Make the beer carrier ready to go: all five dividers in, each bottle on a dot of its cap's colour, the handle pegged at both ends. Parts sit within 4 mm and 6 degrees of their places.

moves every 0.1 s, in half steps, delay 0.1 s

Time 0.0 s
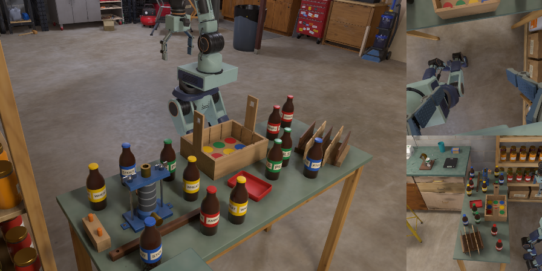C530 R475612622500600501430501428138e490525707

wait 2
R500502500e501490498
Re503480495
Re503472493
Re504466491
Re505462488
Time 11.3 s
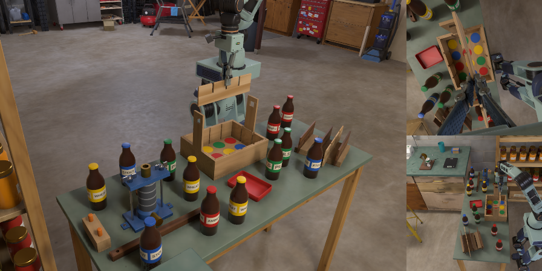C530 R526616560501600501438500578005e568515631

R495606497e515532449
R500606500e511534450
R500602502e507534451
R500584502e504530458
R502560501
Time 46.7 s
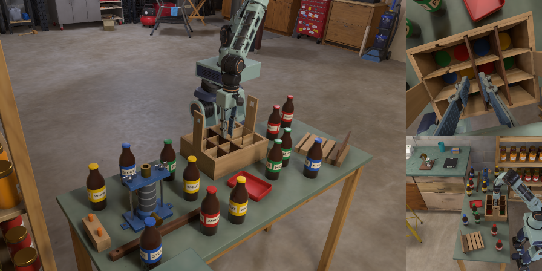C530 R533664553501600500421501439026e561530603

R587462504500518500500
R598478506500524500500e561494539
R602488507502526500500
R604496506502528500500
R604500504500530500500
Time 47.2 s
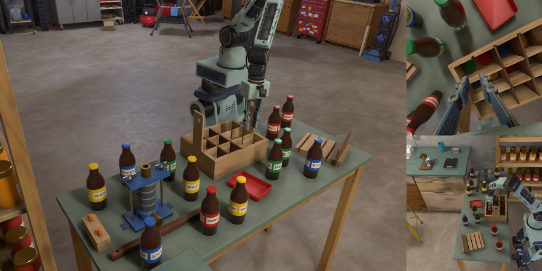C530 R558656554501600500410501457026e574526615

R602502505500532500500
R602502505500532500500
R604504506502534500500
R602504507501534498500
R604504504500534498500e554528528
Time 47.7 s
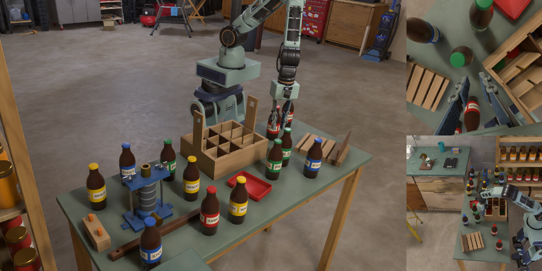C530 R586657555500600500401500486026e590531623

R602502505500534498500e554532530
R604502506500534500500
R604504504500534500500
R602504505500534498500
R602502505500532498500
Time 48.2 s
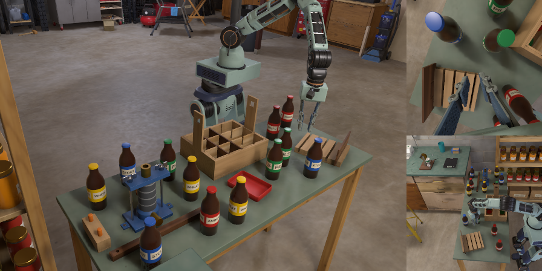C530 R615657557500600500402500518026e604540630

R602502505500530498500
R604504506500530498500
R602506507502528500500
R600506505502524500500
R589506503500520498500
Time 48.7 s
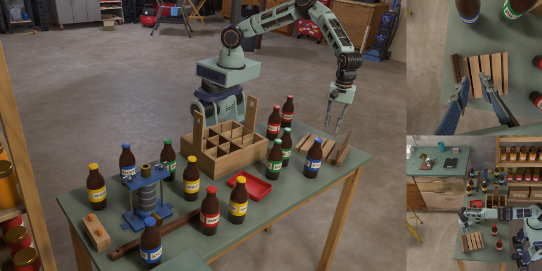C530 R640658559499600500410499543026e614552634

R577508504500516498500
R552516504500510498500e516536498
R529522501500506498500e510526500
R512514499e504512499
hold
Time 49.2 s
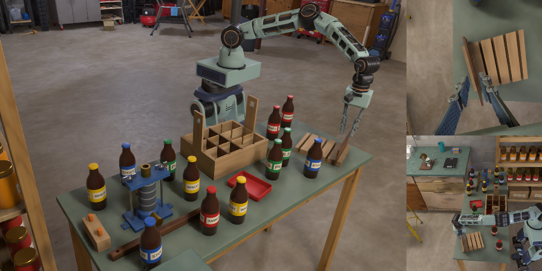C530 R658662560499600500416499554026e619563633

hold
hold
R500528500
R498554500
R498560500
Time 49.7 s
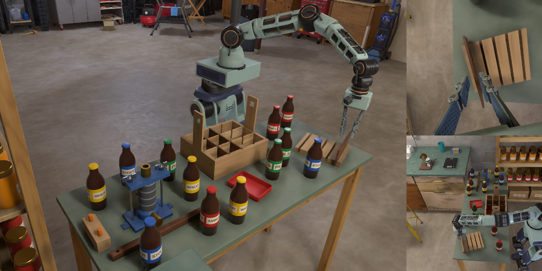C530 R658666560500600500416500554026e619564632

R500546500
R500524498500500498500
R500508498
hold
R500500502
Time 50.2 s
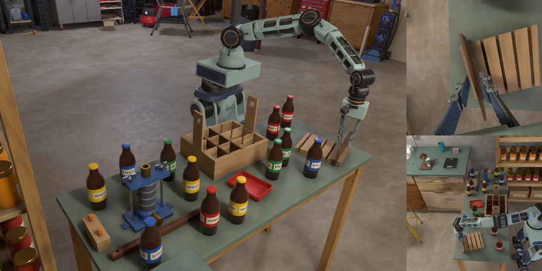C530 R658674559501600500416500554026e620569631

R500500502500500500474
hold
hold
hold
hold
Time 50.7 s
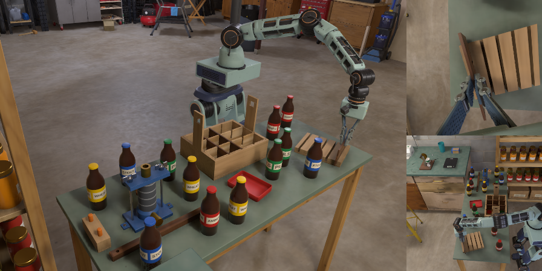C530 R658674560501600500416500554005e620569631

hold
R500496500
R500478500
R498454500
R492428500e493464514
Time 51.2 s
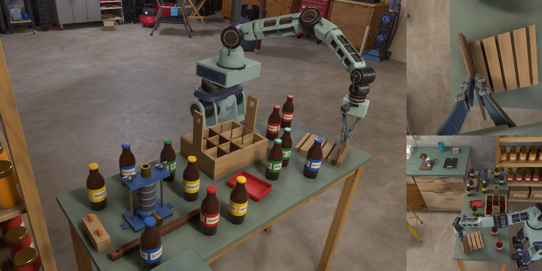C530 R658672560501600500416500554005e620568631

R485412499500498500500
R471406501500494502500
R455408500500490502500
R439418502500486500500
R429428503500482500500
